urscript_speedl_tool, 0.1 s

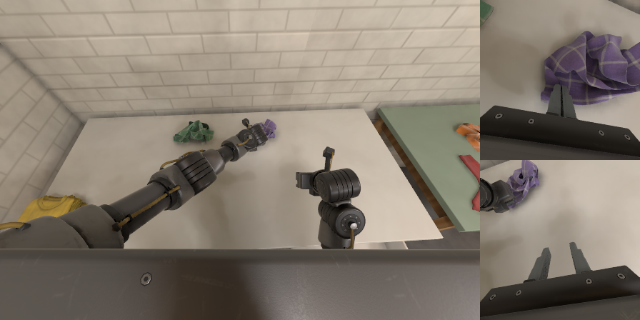R 231 566 291, 0 85 53, 100 0 0, 38. L 45 710 550, -8 87 48, 98 0 18, 1. Base. Head 0 57. Camera 1527, 0 84 54, 100 0 0

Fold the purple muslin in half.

speedl(in_tool([0.000, 0.000, 0.000, 0.00, 0.00, 0.00]), a=5) # right
rq_move(167) # right
speedl(in_tool([0.000, 0.000, 0.000, 0.00, 0.00, 0.00]), a=5) # left
rq_move(255) # left
set_base([0.000, 0.000, 0.00])
set_head([0.00, 0.00])
